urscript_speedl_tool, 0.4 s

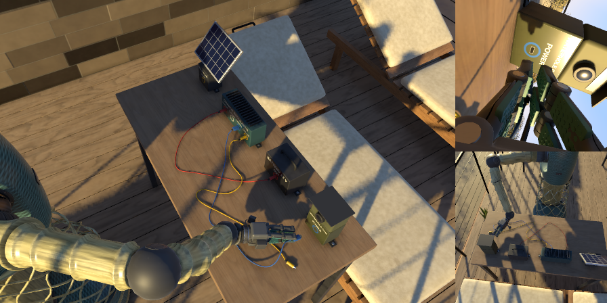R 229 1214 524, 98 16 7, 16 -98 7, 9. Base. Camera 1277, 1 81 59, 100 -1 0

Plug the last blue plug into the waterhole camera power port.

speedl(in_tool([0.011, -0.009, 0.029, -0.07, 0.06, 0.02]), a=5)
rq_move(254)
set_base([0.000, 0.000, 0.000])
